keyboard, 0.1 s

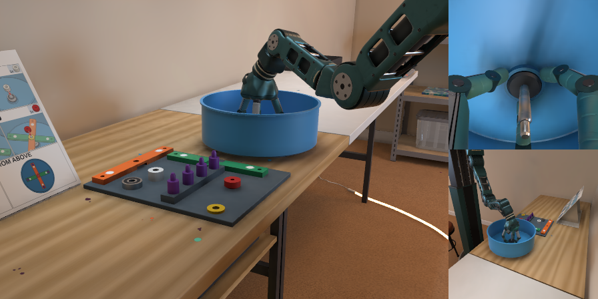R 92 338 1178, 0 100 1, 73 0 -68, 47, tips 0 -30 152, 28 16 152, -28 16 152. Base. Camera 370, 0 31 95, 100 -1 0

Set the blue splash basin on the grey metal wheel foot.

> f1 x15 thumb 0 -7 3 index 8 4 4 middle -8 3 3
